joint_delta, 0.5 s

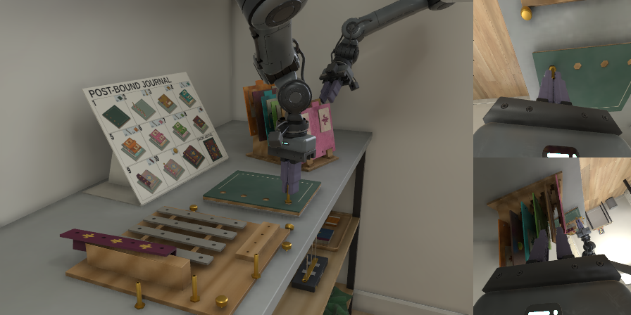R joints 10 74 -34 90 -55 34 29, 382 -376 998, 12 77 -63, -93 32 21, 19. L joints 62 30 -106 101 -64 -29 51, 344 130 874, 0 0 -100, 96 -28 0, 6. Torso joints 663. Base. Camera 87 997 1220, 39 -87 -29, -91 -41 -1

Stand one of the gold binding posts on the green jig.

L495499498496505497496495 B500500500
